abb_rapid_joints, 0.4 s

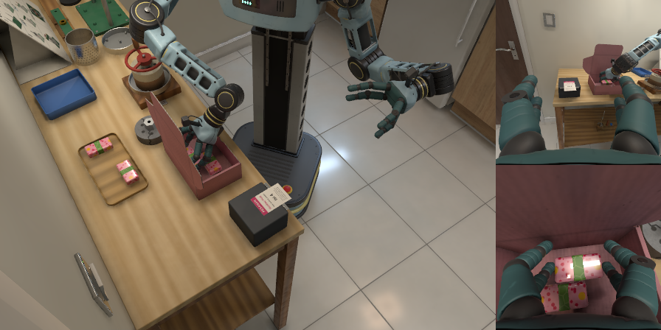R joints 84 10 -111 85 -129 93 38, 538 -89 55, 48 -46 -74, -69 -72 0, 72, tips 19 -44 131, 19 44 131, -19 45 131, -19 -45 131. L joints -8 14 55 118 -76 93 -143, 390 364 244, 70 -71 -7, -71 -70 6, 112, tips 19 66 131, 19 -66 131, -19 -66 131, -19 66 131. Torso joints 735. Base. Camera 1208 369 1070, -55 -22 -81, -34 94 -2
T_ROB_R: MoveAbsJ [84.1,9.7,-110.6,85.4,-129.2,92.7,37.5], vmax, fine, tool0;
T_ROB_R: g_MoveTo 71.7;
T_ROB_R: Set_thumb [18.6,-43.8,131.3];
T_ROB_R: Set_index [18.6,44.1,131.4];
T_ROB_R: Set_middle [-18.6,44.8,131.0];
T_ROB_R: Set_ring [-18.6,-45.0,131.1];
T_ROB_L: MoveAbsJ [-7.7,13.9,55.2,118.3,-75.7,92.8,-142.9], vmax, fine, tool0;
T_ROB_L: g_MoveTo 111.7;
T_ROB_L: Set_thumb [18.6,66.1,131.0];
T_ROB_L: Set_index [18.6,-66.2,131.0];
T_ROB_L: Set_middle [-18.6,-66.2,131.0];
T_ROB_L: Set_ring [-18.6,66.2,131.0];
Set_torso [735.0];
Set_base [0.0,0.0,0.0];

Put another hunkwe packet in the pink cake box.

T_ROB_R: MoveAbsJ [81.9,8.8,-111.9,83.2,-130.7,90.7,38.3], vmax, fine, tool0;
T_ROB_R: Set_thumb [18.6,-44.0,131.2];
T_ROB_R: Set_index [18.6,44.3,131.4];
T_ROB_R: Set_middle [-18.6,31.1,130.9];
T_ROB_R: Set_ring [-18.6,-30.0,131.1];
T_ROB_L: MoveAbsJ [-7.7,13.9,55.1,118.2,-75.7,92.8,-142.9], vmax, fine, tool0;
